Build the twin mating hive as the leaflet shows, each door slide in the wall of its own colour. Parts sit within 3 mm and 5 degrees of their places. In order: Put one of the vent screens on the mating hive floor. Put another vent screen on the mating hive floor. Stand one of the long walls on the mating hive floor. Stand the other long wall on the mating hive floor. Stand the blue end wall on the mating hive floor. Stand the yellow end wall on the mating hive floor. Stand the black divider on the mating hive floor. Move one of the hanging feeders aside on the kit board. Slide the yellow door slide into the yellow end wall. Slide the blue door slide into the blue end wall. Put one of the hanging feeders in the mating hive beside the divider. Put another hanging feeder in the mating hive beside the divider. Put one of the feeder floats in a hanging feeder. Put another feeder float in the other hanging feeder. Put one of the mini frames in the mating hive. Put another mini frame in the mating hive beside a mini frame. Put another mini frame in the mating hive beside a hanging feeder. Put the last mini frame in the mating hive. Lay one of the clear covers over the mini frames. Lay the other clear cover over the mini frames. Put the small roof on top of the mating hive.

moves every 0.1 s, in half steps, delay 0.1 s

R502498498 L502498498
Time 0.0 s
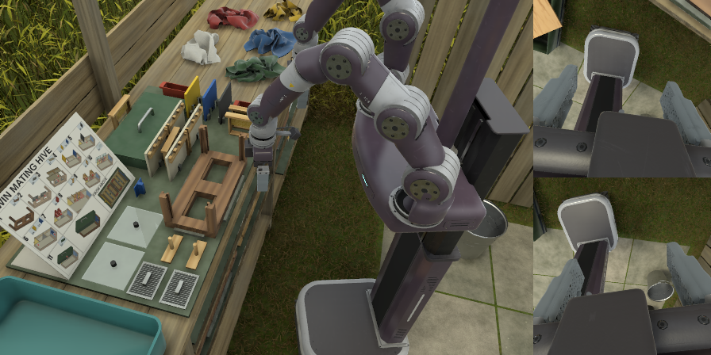C547 R533707532500600499493501600094e569594515 L503724460500600500493500600094e543614439

R511498506500506500500
R524498521500514500500
R543500541500526500500
R559500561502538500500
R574500578502548500500
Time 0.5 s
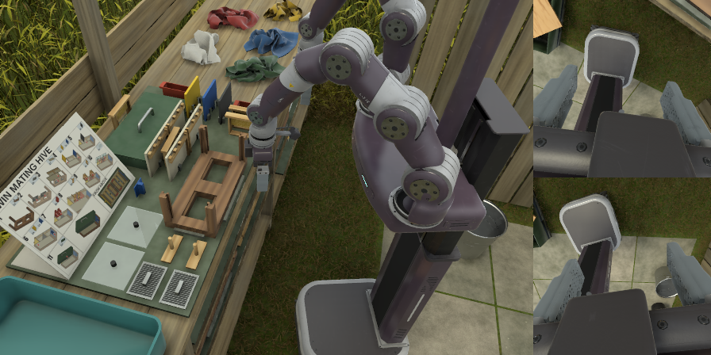C547 R540707540499600499511501599094e572594518 L503724460501600500493500600094e543614439

R584500590502556500500
R587500593502558498500
R582500588502554498500
R571500575502546498500
R558500556503538496500
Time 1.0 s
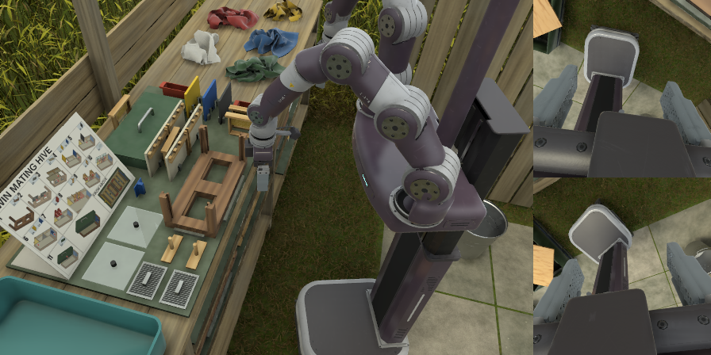C547 R559708562498600499555502584094e578595527 L503724460501600500493500600094e543614439

R538498534503524496500
R518498514
hold
hold
hold
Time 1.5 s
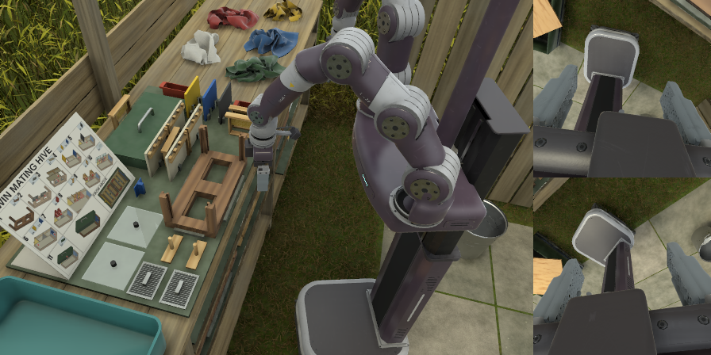C547 R564708567499600500563500577094e579595529 L503724460501600500493500600094e543614439

hold
hold
R503496496
hold
hold
hold
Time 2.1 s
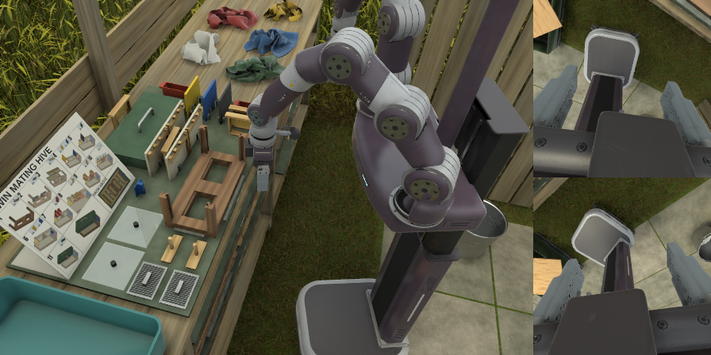C547 R564708567500600500563500577094e579595529 L503724460501600500493500600094e543614439

hold
B504499500
B514496501
B528493502
B542490503
B551487504
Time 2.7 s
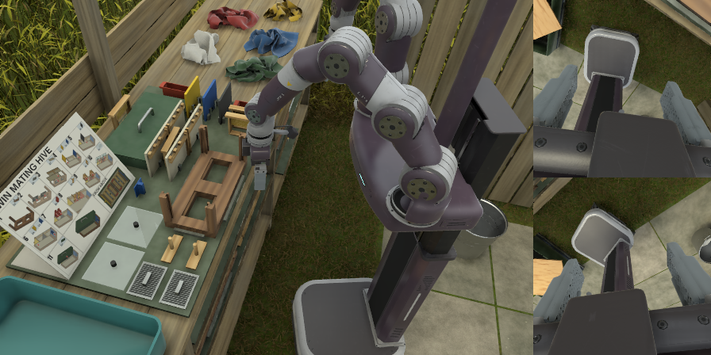C547 R558707568499600500563500578094e568595530 L497723461500600500493500600094e533614440

B557485504
B558485504
B553487504
B546489504
B536491503
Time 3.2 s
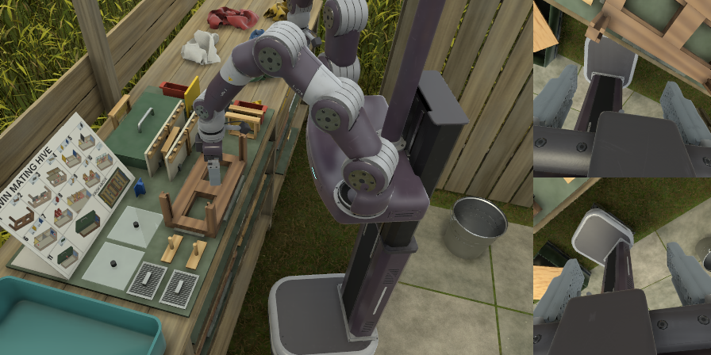C547 R524708573500600500562500579094e539595535 L465725465501600499491501600094e505614444

R511496496 B522494502
hold
hold
hold
hold
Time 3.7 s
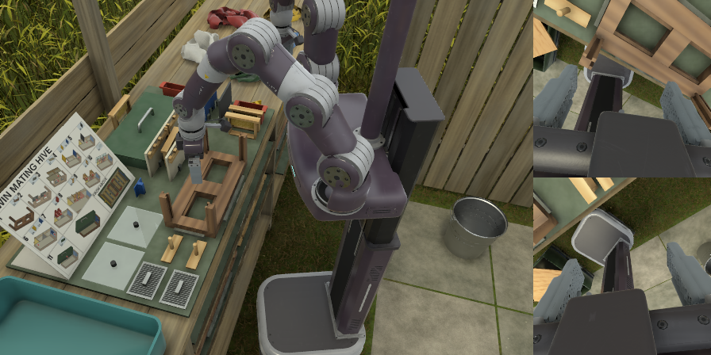C547 R517708574500600500562500579094e533595535 L459724465500600500491500600094e500614445

hold
hold
hold
hold
hold
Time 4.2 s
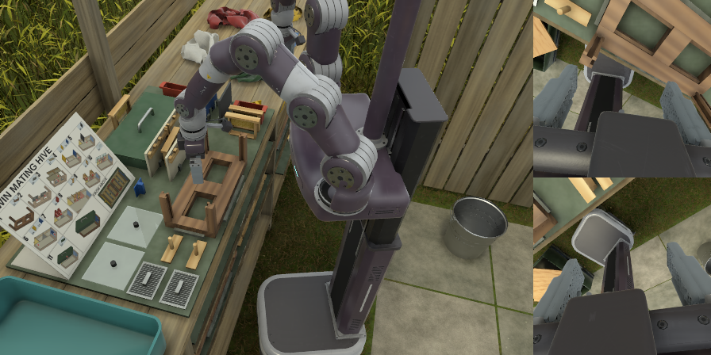C547 R516708574500600500562500579094e533595536 L458724465501600500491501600094e499614445

L497508483500492500500
L482522468500480500500
L467538451500470500500
L458550435500460500460
L451558421502452502460
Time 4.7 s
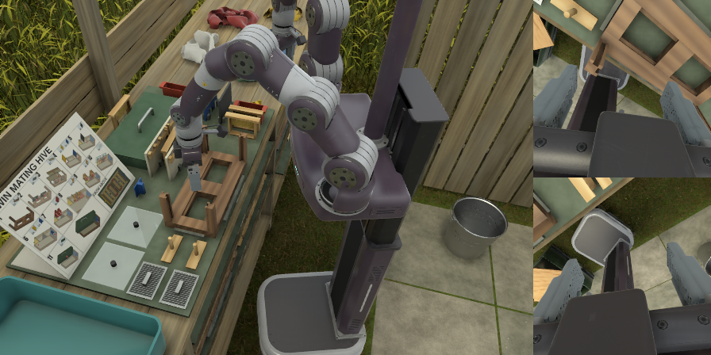C547 R517708574499600500562500579094e533595536 L454730458501600500475501597094e492620441

L444564411502446502460
L441568407500442502470
L441570407500442502500
L442570405500442502500
L442570405500442502500
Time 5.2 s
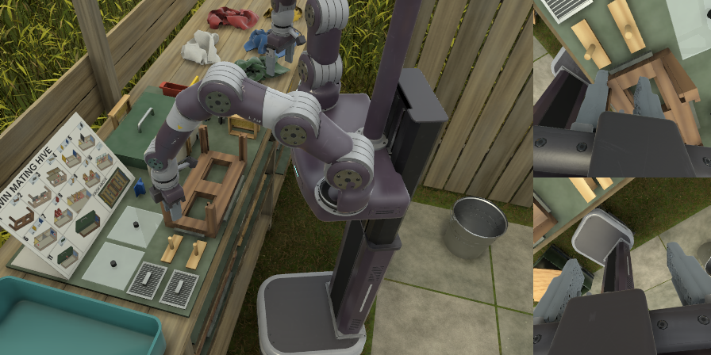C547 R517708574500600500562500579094e533595536 L439748435501600501432500573032e479637427

L443572407497444504500
L446576412497446504500
L454578425499452504500
L463576442500462502500
L477566461500476502500
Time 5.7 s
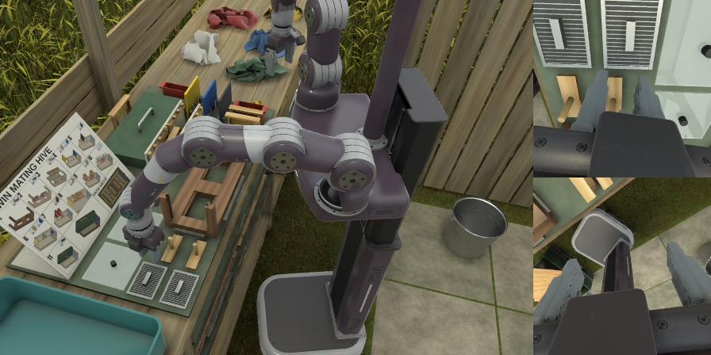C547 R517708574500600500562500579094e533595536 L425768414501600501406500534032e472662415

L488554477499488504500
L496530491
hold
L500498500
hold
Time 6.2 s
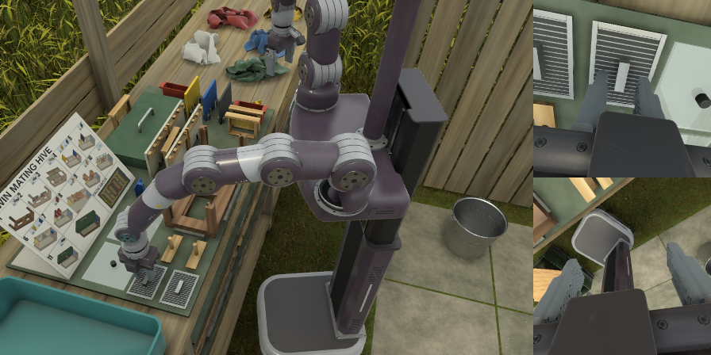C547 R517708574500600500562500579094e533595536 L423777410500600501403499526032e472670413

L500502500
L502514498498500500500
L504528499
L504534499
L502526498
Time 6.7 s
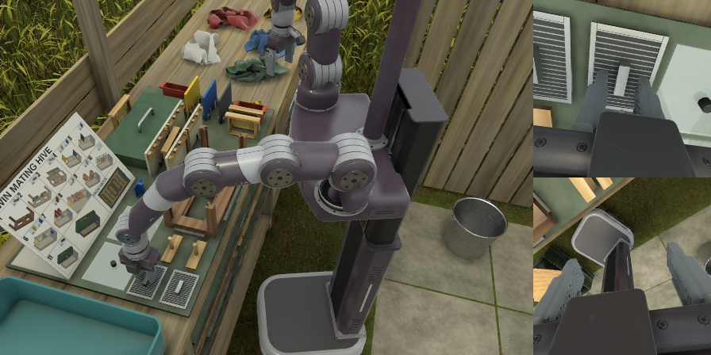C547 R517708574500600500562500579094e533595536 L423781410500600500403500526032e472676414

L502514498
hold
hold
L502500498500500500468
hold
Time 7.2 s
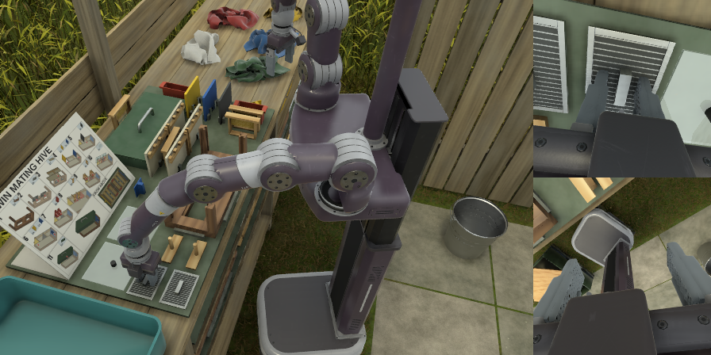C547 R517708574500600500562500579094e533595536 L423784410500600500403500526032e472678414

hold
hold
hold
hold
L502472498
L502440498
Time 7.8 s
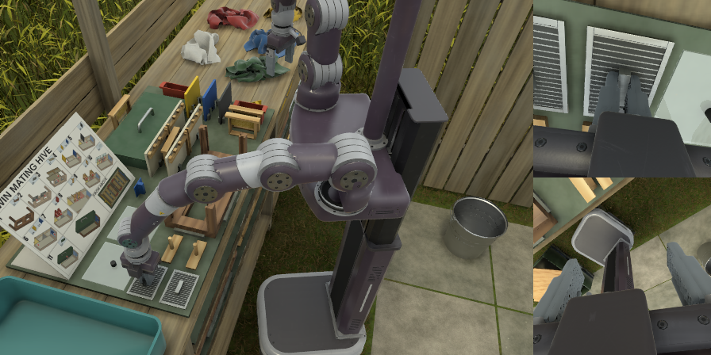C547 R517708574500600500562500579094e533595536 L423783409500600500403500526011e472676414

L500404500
L505384505
L511370518
L517372536
L527388567
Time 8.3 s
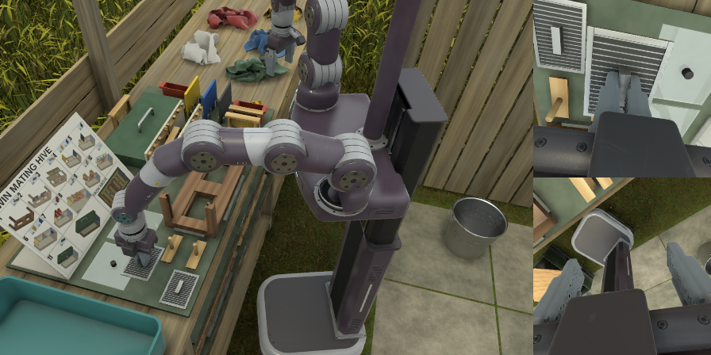C547 R517708574500600500562500579094e533595536 L424754413499600499403499526011e475648416

L539414591502500498500
L547446611
L551470622502500500500
L554486629502500500500
L552492627504500501500
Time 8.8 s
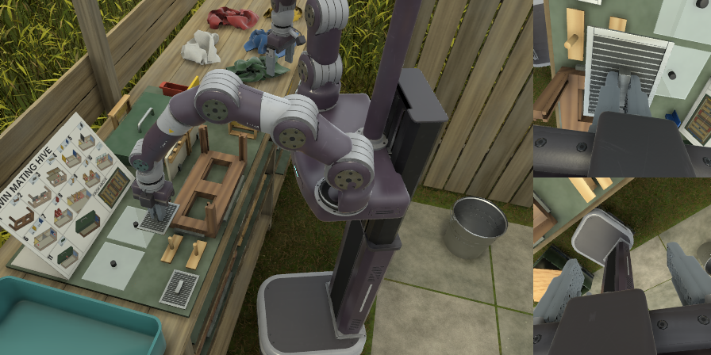C547 R517708574500600500562500579094e533595536 L435741442498600500403498526011e482632433

L554494629
L554494629504500501500
L556494629
L556496629504500501500
L556496629
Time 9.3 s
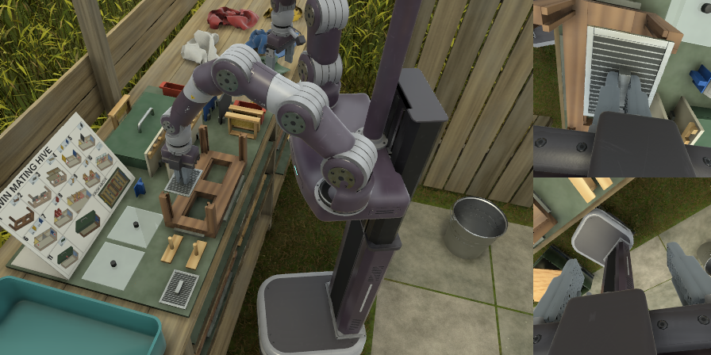C547 R517708574500600500562500579094e533595536 L448740475497600501403497526011e490630453

L556498629504500501500
L554508629
L553526625504500501500
L546556609
L538584587504500501500
